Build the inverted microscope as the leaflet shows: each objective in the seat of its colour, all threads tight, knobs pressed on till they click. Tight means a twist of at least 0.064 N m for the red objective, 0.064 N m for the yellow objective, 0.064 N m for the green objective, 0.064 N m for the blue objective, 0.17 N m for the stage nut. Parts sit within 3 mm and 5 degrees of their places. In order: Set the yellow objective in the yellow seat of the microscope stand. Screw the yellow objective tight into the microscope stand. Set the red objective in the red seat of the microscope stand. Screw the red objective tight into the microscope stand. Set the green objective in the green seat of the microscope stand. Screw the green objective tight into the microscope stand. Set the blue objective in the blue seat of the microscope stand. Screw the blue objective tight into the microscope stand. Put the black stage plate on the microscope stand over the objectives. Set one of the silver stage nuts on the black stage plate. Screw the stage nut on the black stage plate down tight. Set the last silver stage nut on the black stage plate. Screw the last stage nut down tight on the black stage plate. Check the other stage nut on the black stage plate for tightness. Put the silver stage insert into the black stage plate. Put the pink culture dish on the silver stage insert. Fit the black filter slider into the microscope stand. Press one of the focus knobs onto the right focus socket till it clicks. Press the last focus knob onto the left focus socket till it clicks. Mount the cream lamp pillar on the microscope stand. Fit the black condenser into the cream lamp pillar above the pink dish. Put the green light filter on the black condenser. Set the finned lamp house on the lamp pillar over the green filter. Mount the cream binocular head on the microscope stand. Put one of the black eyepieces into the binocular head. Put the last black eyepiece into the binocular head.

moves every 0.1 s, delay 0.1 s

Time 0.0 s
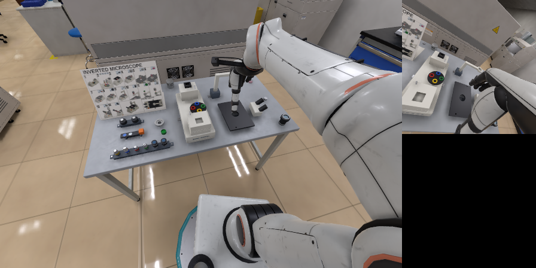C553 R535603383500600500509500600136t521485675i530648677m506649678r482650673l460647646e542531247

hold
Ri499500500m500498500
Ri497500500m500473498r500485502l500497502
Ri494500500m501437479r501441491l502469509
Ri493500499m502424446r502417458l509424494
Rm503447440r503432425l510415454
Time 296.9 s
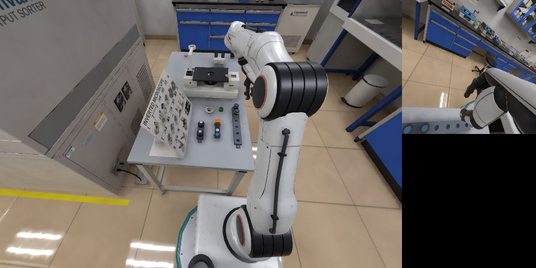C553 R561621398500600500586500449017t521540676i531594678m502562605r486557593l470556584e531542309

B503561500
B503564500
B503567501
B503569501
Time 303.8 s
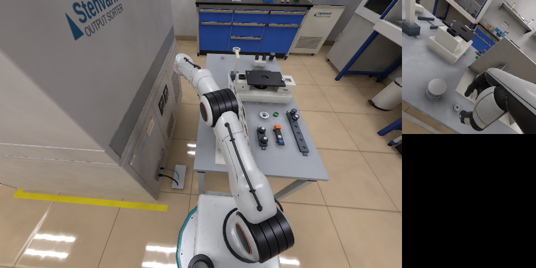C554 R514663429501600499600499491023t521535676i531598678m502562605r486557594l470556584e515580332

R501511502
R500506500
R501503499
R501501499
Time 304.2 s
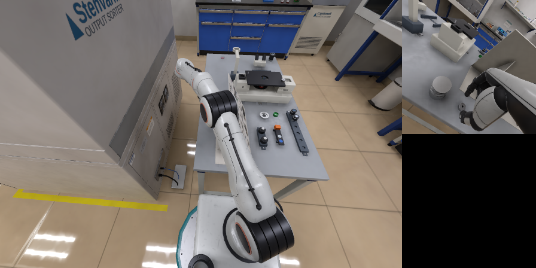C553 R514667430500600500600500491023t521535676i531598678m502562605r486557594l470556584e515581333

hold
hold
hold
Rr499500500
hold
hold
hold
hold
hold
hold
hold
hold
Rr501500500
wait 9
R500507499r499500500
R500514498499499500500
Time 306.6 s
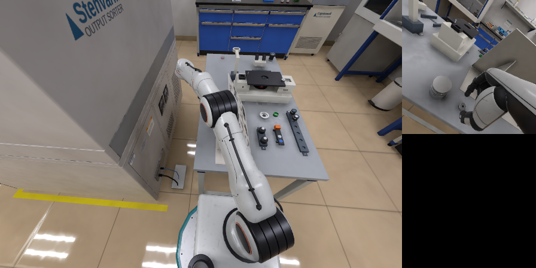C553 R514667430500600500600500491023t521535676i531598678m502562605r486557594l470556584e515581333

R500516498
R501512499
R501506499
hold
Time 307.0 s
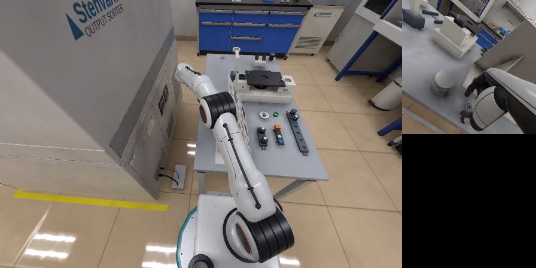C554 R514674430500600499600500492023t521535676i531598678m501561605r485557594l470556584e515584334

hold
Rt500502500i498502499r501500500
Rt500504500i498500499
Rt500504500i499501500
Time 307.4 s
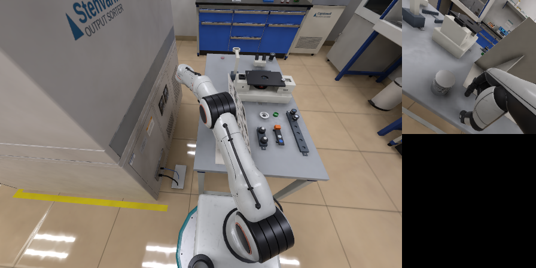C553 R514674430500600499600500492023t521536676i530599678m502561605r485557594l470556584e515584334

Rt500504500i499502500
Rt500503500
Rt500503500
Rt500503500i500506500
